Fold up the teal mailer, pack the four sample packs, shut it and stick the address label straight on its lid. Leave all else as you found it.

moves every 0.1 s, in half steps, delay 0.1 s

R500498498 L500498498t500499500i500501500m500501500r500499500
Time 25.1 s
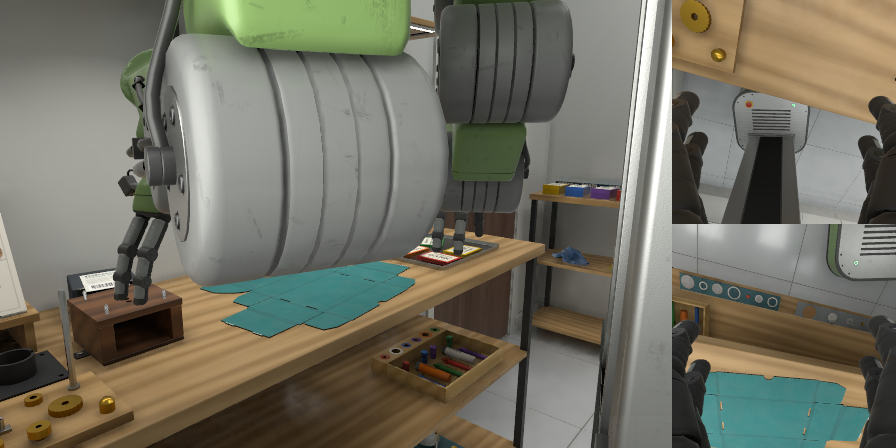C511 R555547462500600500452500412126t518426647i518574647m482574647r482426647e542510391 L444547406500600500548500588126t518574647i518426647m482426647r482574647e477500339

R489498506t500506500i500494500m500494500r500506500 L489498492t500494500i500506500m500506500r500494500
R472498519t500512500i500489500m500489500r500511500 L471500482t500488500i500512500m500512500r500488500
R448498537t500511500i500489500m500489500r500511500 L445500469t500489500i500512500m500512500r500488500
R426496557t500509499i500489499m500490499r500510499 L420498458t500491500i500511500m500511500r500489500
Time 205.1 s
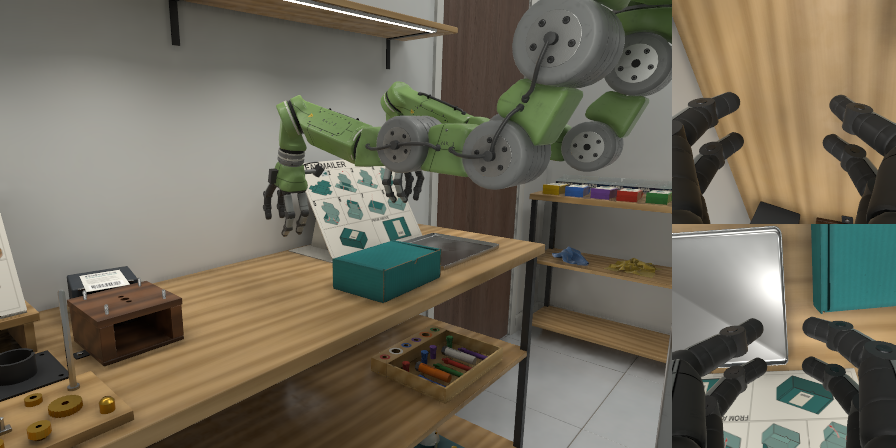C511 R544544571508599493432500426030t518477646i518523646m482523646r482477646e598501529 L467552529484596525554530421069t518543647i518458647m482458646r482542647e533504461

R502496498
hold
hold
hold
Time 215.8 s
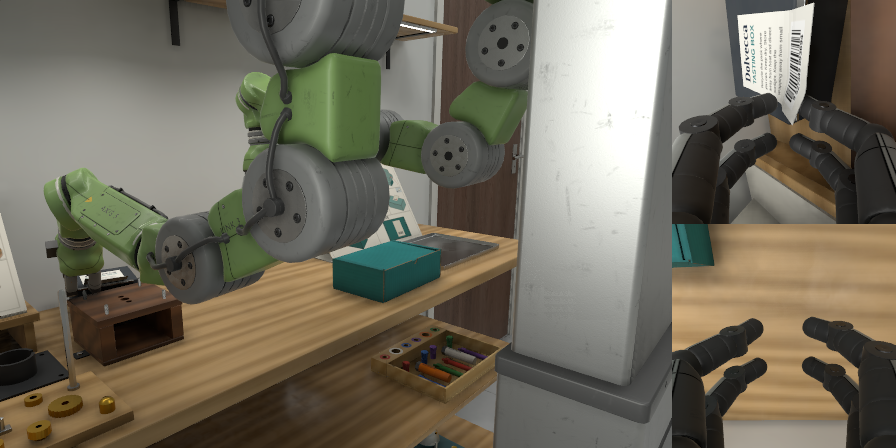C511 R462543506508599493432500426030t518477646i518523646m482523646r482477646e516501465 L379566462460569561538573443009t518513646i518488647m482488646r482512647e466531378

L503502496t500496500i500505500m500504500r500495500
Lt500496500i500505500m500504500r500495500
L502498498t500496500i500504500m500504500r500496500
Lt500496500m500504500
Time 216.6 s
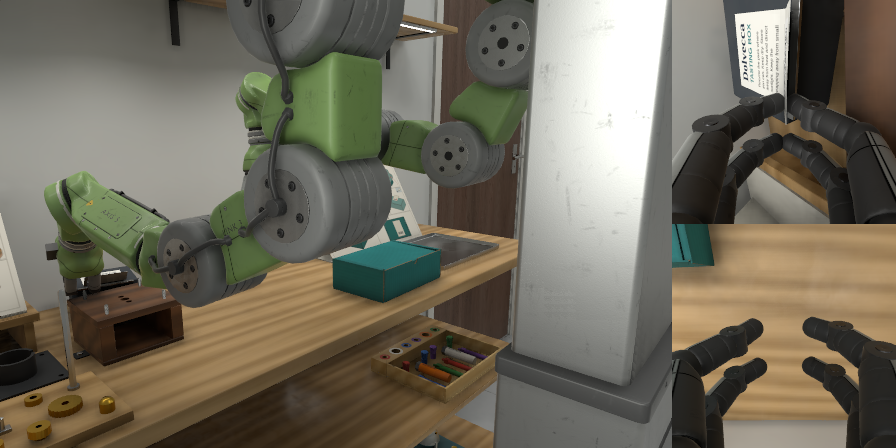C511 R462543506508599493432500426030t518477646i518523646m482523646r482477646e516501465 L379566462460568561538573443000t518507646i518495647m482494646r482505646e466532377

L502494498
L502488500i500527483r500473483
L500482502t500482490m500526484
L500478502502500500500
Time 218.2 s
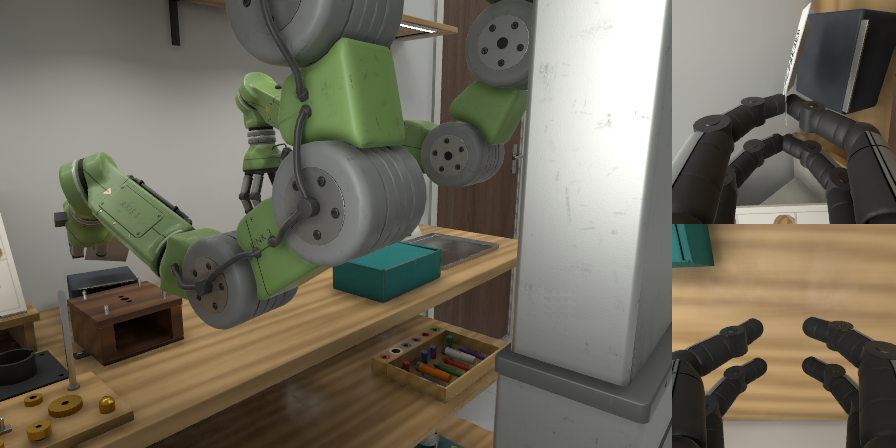C511 R462543506508599493432500426030t518477646i518523646m482523646r482477646e516501465 L388545461449544574526590464000t519506645i518496646m482494645r482504646e481537367

L603500518504492503500
L603502518504492503500
L603500518504492503500
L603500518504492503500
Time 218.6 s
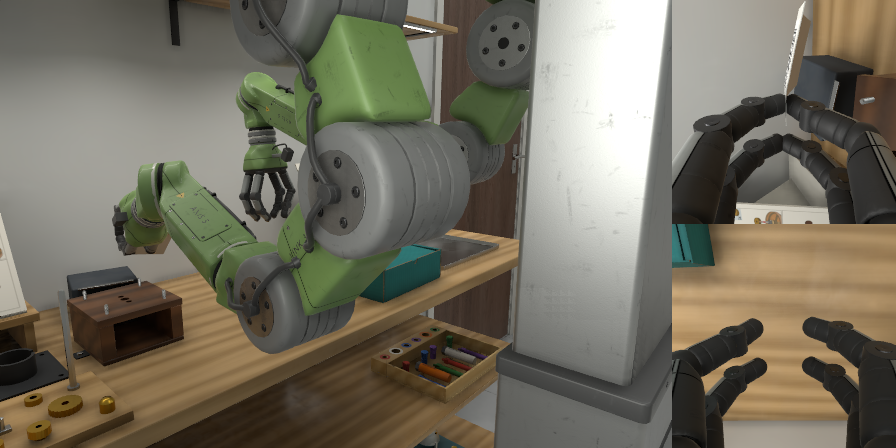C511 R462543506508599493432500426030t518477646i518523646m482523646r482477646e516501465 L410545464443541571526591468000t519506645i518496646m482494645r482504646e493539360

L601500515504492503500
L601500515504492503500
L601500517504492503500
L601500517502492502500
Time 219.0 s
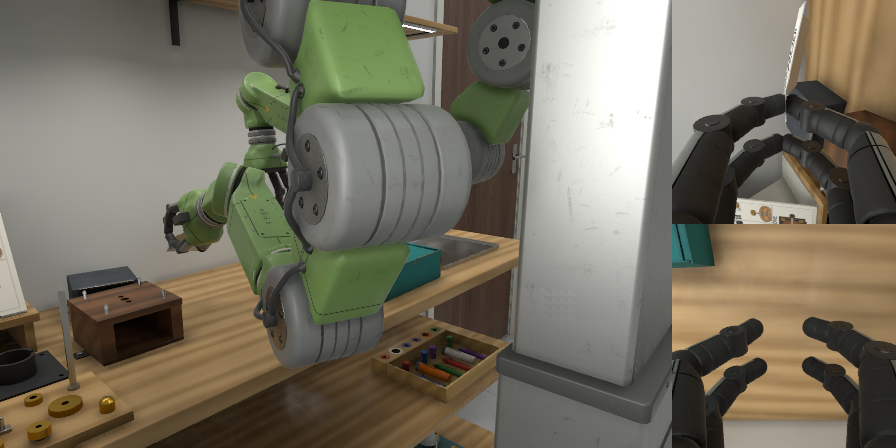C511 R462543506508599493432500426030t518477646i518523646m482523646r482477646e516501465 L431545468438538568526592471000t519506645i518496646m482494645r482504646e497540355

L601500517502492502500
L601500517504492501500
L601500517504492501500
L595500516504492503500
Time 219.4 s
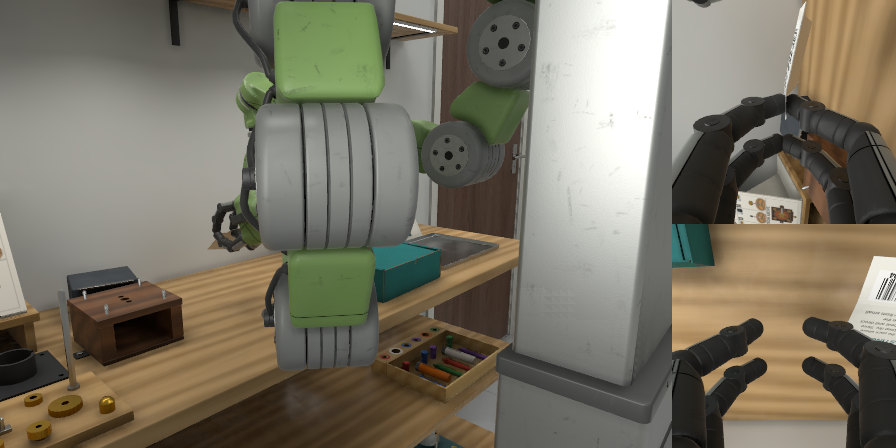C511 R462543506508599493432500426030t518477646i518523646m482523646r482477646e516501465 L452545471433536565526593475000t519506645i518496646m482494645r482504646e497541356

L577500513502494502500
L555500509500496500500
L530500504
hold
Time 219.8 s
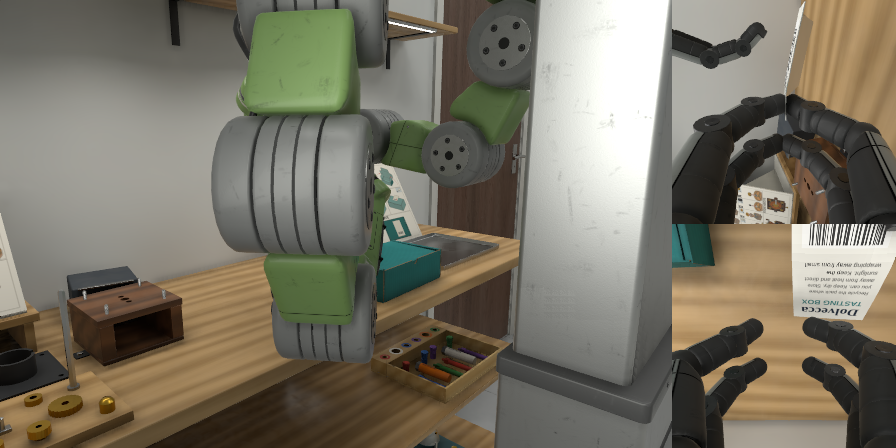C511 R462543506508599493432500426030t518477646i518523646m482523646r482477646e516501465 L467545474430534563525594477000t519506645i518496646m482494645r482504646e498541360

hold
hold
hold
B500499500
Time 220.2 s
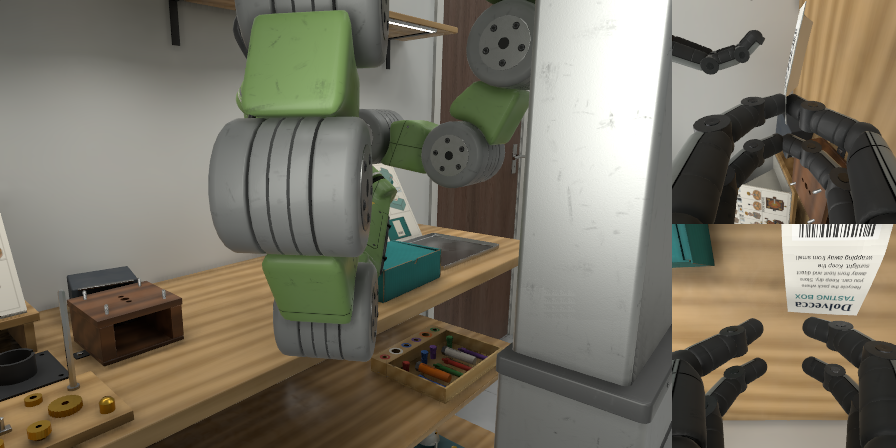C511 R462543506508599493432500426030t518477646i518523646m482523646r482477646e516501465 L467545474430535563526594477000t519506645i518496646m482494645r482504646e498541360

B499494500
B496485500
B493473500
B491463500
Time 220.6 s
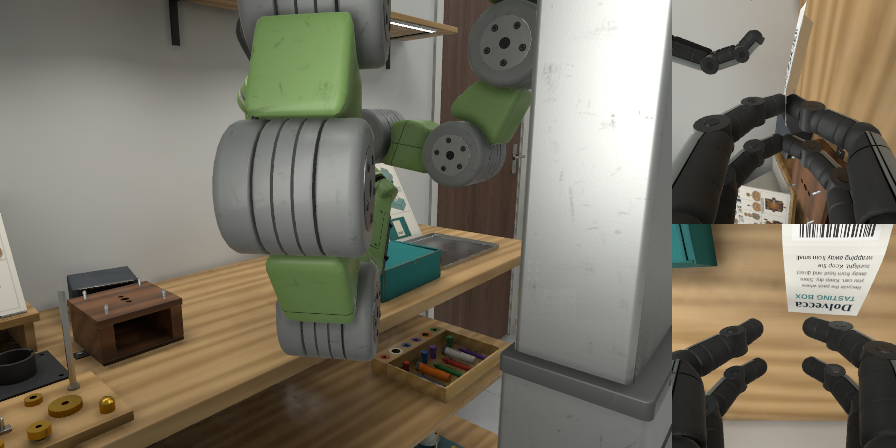C511 R465543508508599493432501426030t518477646i518523646m482523646r482477646e521501468 L469545475431535563526594477000t519506645i518496646m482494645r482504646e504541364

B489454499
B487447499
B486442500
B486439500
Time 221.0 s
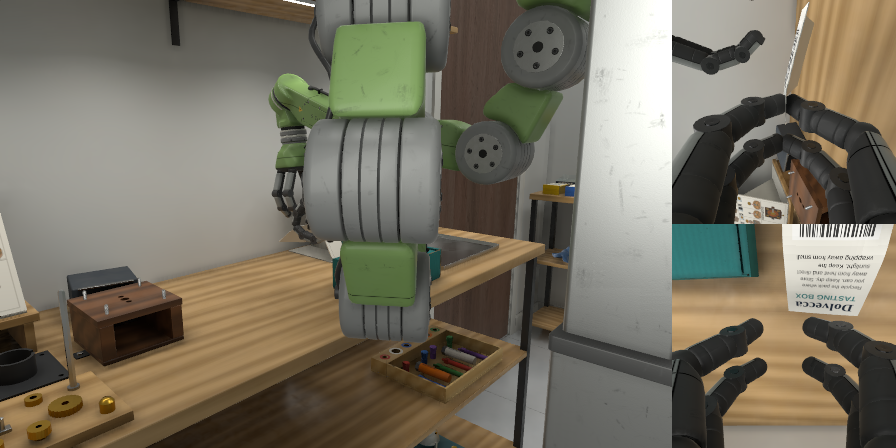C511 R484543521508599493432500426030t518477646i518523646m482523646r482477646e540501480 L488545488430535563526594477000t519506645i518496646m482494645r482504646e522541376

B486438500
B486440499
B487445499
L500498498502500500500 B488451499
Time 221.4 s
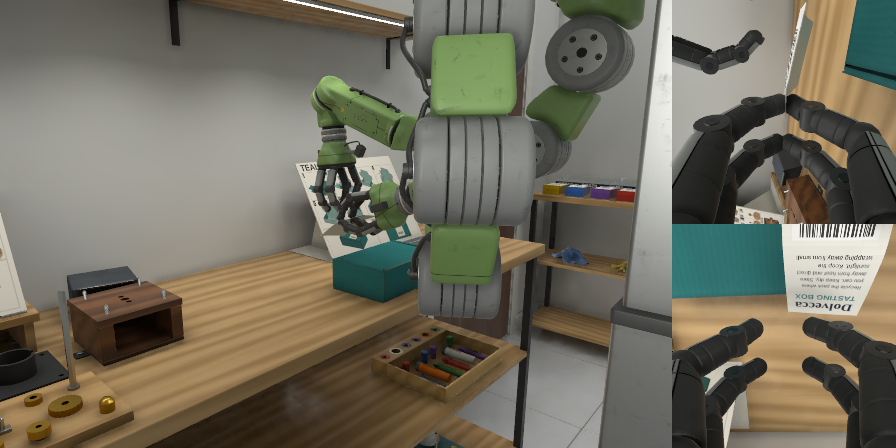C511 R506543536508599493432500426030t518477646i518523646m482523646r482477646e562501495 L511545503430535563526594477000t519506645i518496646m482494645r482504646e544541391

B490458500
L495500493 B492467500
B495478500
B497489500
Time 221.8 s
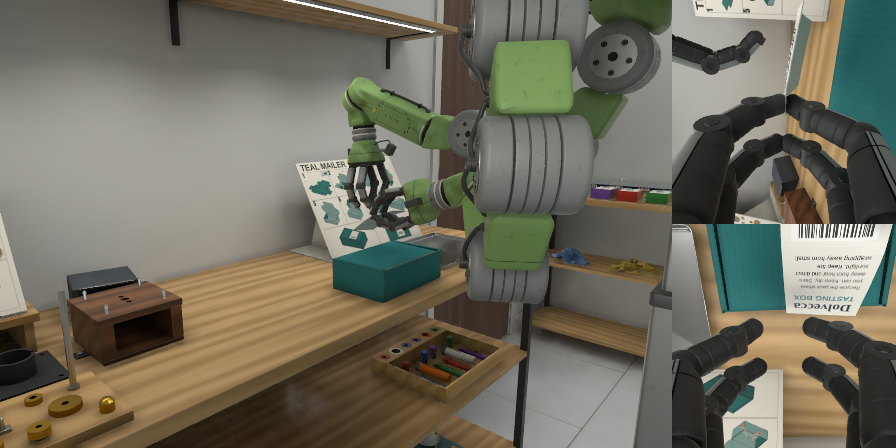C511 R520543545507599493432500427030t518477646i518523646m482523646r482477646e574501503 L525545513430534563525594477000t519506645i518496646m482494645r482504646e556541399

hold
hold
hold
hold
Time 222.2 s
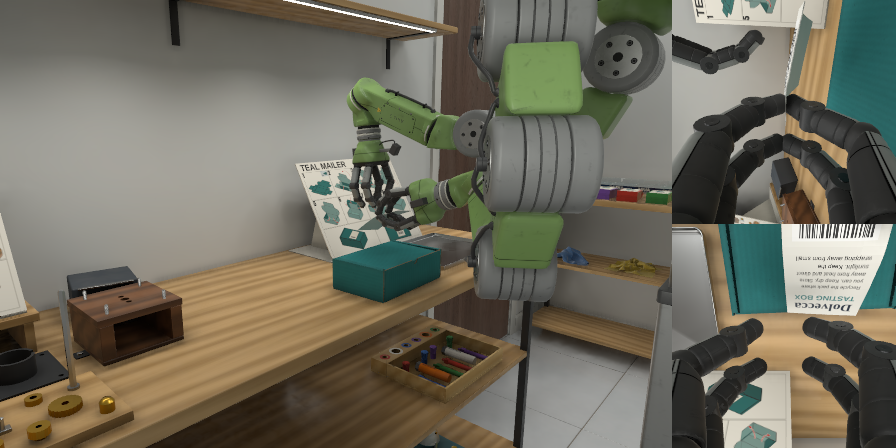C511 R521543545508599493432500426030t518477646i518523646m482523646r482477646e575501504 L525545513431534563526594477000t519506645i518496646m482494645r482504646e557541399

hold
R506504501 L507506503
R507512503 L509514506
R509524508500498500500 L515526509
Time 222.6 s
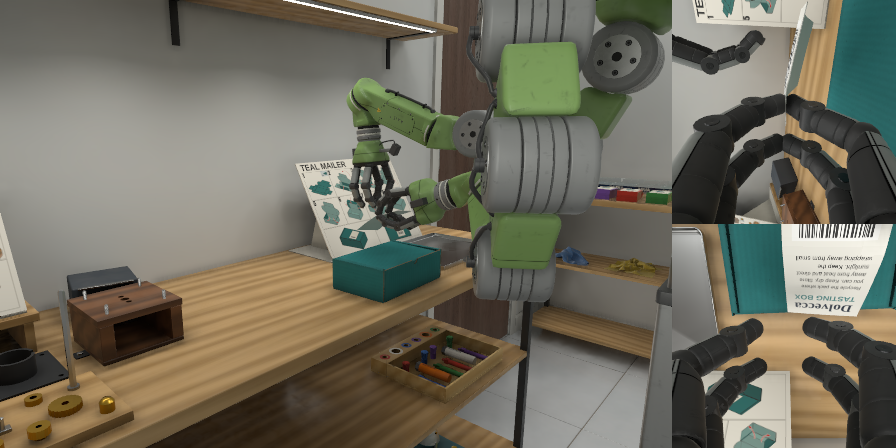C511 R522544546508599493432500427030t518477646i518523646m482523646r482477646e575503504 L527546514430534563525594477000t519506645i518496646m482494645r482504646e557541400

R510530510e507518505 L518534512500502500500
R511528508500498500500e507510503 L516530511
R509518506 L513520507
R506508501 L509508504
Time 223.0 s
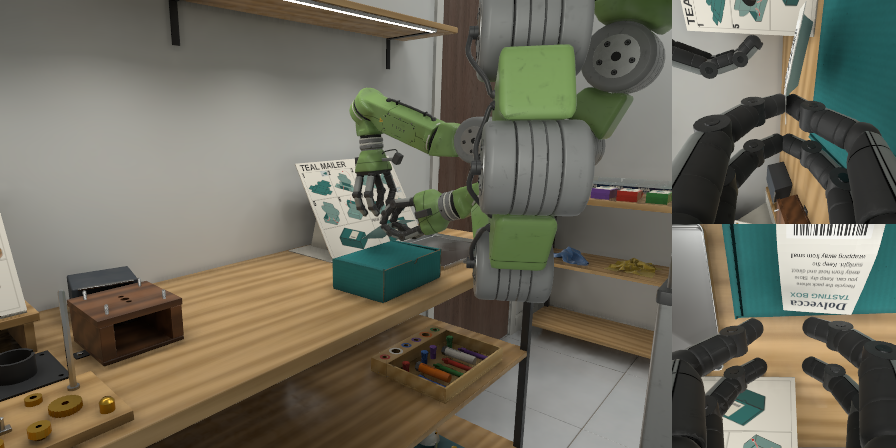C511 R524551548508599493433500426030t518477646i518523646m482523646r482477646e577506505 L530553516431534564525594477000t519506645i518496646m482494645r482504646e558542402

L504502499
hold
hold
hold
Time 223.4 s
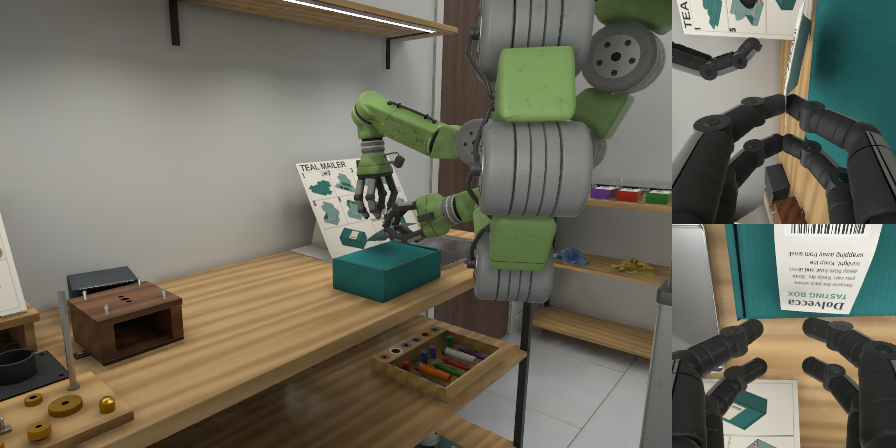C511 R524551549508599493433500425030t518477646i518523646m482523646r482477646e577506505 L530553517431534564525594477000t519506645i518496646m482494645r482504646e558542402

R500498498
R498498498 L498498498
hold
hold
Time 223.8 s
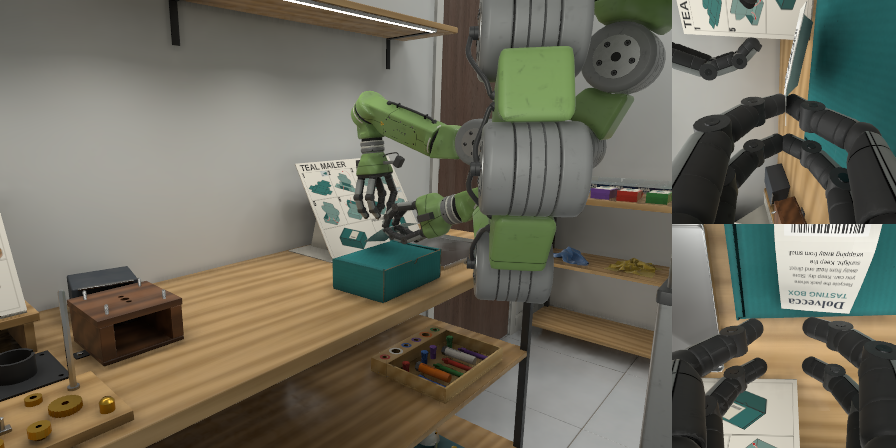C511 R523551549508599493433500425030t518477646i518523646m482523646r482477646e576506505 L530553517431534564525594477000t519506645i518496646m482494645r482504646e558542402

hold
L501504496t500485493i500521488m500522488r500477487
L503510496t500488494i500518491m500518491r500481490
L503518494500500502500t500490496i500515493m500516493r500484492
R501500494 L505524495t500491496i500513494m500514494r500485493
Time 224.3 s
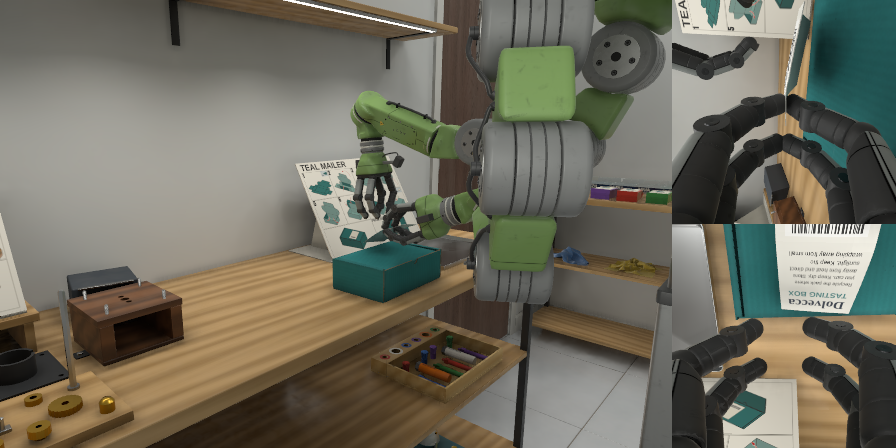C511 R523551549508599493433500425030t518477646i518523646m482523646r482477646e576506505 L530555516431534564525594477000t519506646i518495646m482494646r482504646e557543401

R506508481502500502500 L508526491502500502500t500492496i500512494m500513494r500487493
R511522463505500507500e526528468 L510524490504500503500t500493496m500512494r500488494
R518542438508500510500e547546446 L510524490504500503500t500493497i500511495m500511495
R523554425510500510500e556556431 L510520490505500505500i500510495r500489495
